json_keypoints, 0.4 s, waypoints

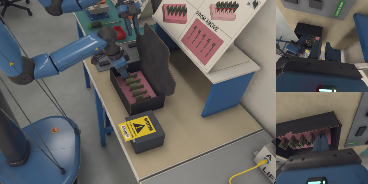R 519 -66 60, 29 7 -95, -25 97 -1, 3. L 579 89 171, 16 -55 -82, 96 26 1, 24. Base. Camera 424 -867 794, 14 68 -72, 99 -15 4
{"right": {"points": [483.7, -74.8, 174.2, 521.9, -77.2, 59.9, 516.2, -55.3, 59.7]}, "left": {"points": [560.5, 155.3, 269.5, 600.4, 95.0, 171.2, 558.0, 83.4, 170.9]}, "base": [0.0, 0.0, 0.000]}

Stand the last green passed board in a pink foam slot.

{"right": {"points": [484.3, -75.8, 173.4, 523.5, -84.7, 58.8, 514.4, -48.1, 59.0]}, "left": {"points": [560.9, 155.2, 269.3, 600.8, 94.9, 171.0, 558.4, 83.3, 170.7]}, "base": [-0.4, -0.4, 0.001]}
